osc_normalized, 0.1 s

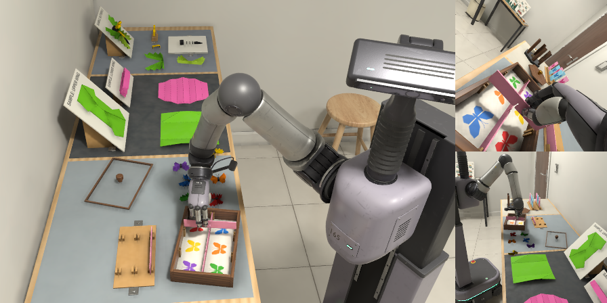R 297 -311 65, 8 14 -99, 66 73 16, 0, tips 12 36 103, 20 44 105, 6 44 105, -8 36 47. Base. Camera 766 401 982, -47 -62 -62, -81 59 3

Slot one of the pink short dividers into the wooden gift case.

[0.004, -0.003, -0.004, 0.000, 0.000, 0.000, 1.00, 0.000, 0.000, 0.000, 0.000, 0.000, 0.000, 0.000, 0.000, 0.000, 0.000, 0.000, 0.000, 0.000, 0.000, 0.000]
